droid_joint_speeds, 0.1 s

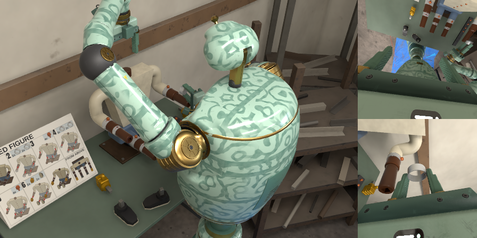R joints 54 52 -107 132 9 -143 -112, 402 -268 341, 94 -33 5, -2 8 100, 41. L joints 138 18 -103 78 -93 128 -167, 403 83 656, 0 0 -100, 0 -100 0, 110. Torso joints 532. Base. Camera -444 841 1268, 49 -62 -61, -77 -64 2

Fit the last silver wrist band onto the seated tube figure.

[-0.96, -0.06, 0.33, -0.53, -0.69, -0.12, -0.68, 0.66, 0.00, 0.00, 0.00, 0.00, 0.00, 0.00, 0.00, 0.00, 0.002, 0.000, 0.000, 0.00]
